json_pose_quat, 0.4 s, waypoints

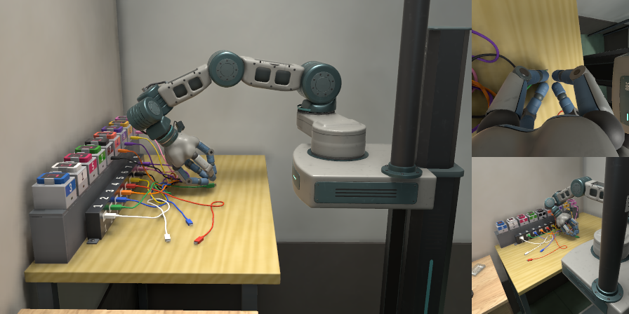R 412 -95 43, -59 -32 -74, -59 79 14, 15, tips 0 -17 158, 18 0 157, 0 17 157, -18 0 157. Base. Camera 267 1257 479, 5 -96 -27, -100 -5 0
{"arm": {"position": [0.412, -0.095, 0.043], "rotation": [0.355, 0.318, -0.878, 0.051], "gripper": 0.015, "thumb": [0.000, -0.017, 0.158], "index": [0.018, 0.000, 0.157], "middle": [0.000, 0.017, 0.157], "ring": [-0.018, 0.000, 0.157]}, "base": [0.000, 0.000, 0.000]}

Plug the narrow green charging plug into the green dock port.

{"arm": {"position": [0.409, -0.094, 0.031], "rotation": [0.356, 0.319, -0.877, 0.052]}}
